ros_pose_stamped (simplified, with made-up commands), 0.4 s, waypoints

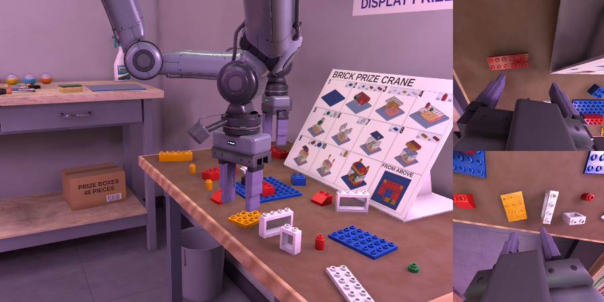R 300 -190 63, 0 0 -100, 60 -80 0, 46. L 497 262 70, 0 0 -100, 9 -100 0, 94. Base. Camera 148 -866 332, 18 95 -25, 98 -18 1
right_pose: {position: {x: 0.2998, y: -0.1897, z: 0.0635}, orientation: {x: -0.949, y: -0.317, z: -0.001, w: 0.001}}
right_gripper: {position: 0.0464}
left_pose: {position: {x: 0.4972, y: 0.2616, z: 0.0703}, orientation: {x: 0.999, y: 0.045, z: -0.001, w: 0.001}}
left_gripper: {position: 0.0940}
base: {forward: 0.0000, left: 0.0000, turn_left: 0.000}

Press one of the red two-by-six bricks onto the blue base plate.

right_pose: {position: {x: 0.2998, y: -0.1896, z: 0.0634}, orientation: {x: -0.949, y: -0.317, z: -0.001, w: 0.001}}
left_pose: {position: {x: 0.5195, y: 0.3159, z: 0.0618}, orientation: {x: 0.983, y: 0.184, z: -0.001, w: 0.000}}
